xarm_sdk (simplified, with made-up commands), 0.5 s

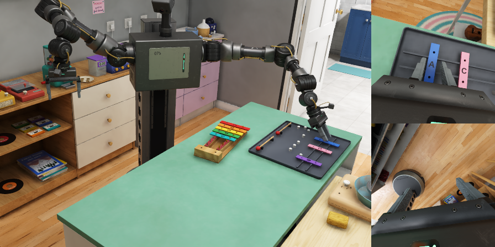R 350 -528 1027, 0 0 -100, 0 -100 0, 110. L 608 676 822, 50 35 -79, 57 -82 0, 36. Base. Camera 1994 -528 1688, -85 29 -44, 30 95 5
right.set_servo_cartesian([349.8, -527.7, 1026.6, -180.0, 0.0, 0.0])
right.set_gripper_position(850)
left.set_servo_cartesian([607.9, 676.1, 822.0, -179.8, -37.8, 34.9])
left.set_gripper_position(278)
base.move(0.0, 0.0, 0.0)

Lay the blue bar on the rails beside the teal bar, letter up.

right.set_servo_cartesian([349.8, -527.6, 1026.6, -180.0, 0.0, 0.0])
left.set_servo_cartesian([607.9, 676.6, 802.8, -179.8, -37.8, 34.9])
